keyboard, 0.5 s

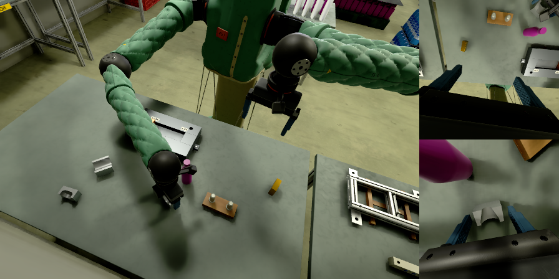R -75 725 296, 0 100 0, 64 0 -77, 77. L 199 437 412, 0 100 0, -88 0 48, 110. Base. Camera 763, 7 79 61, 100 -9 0

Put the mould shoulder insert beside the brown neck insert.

R> f1 w1 x52
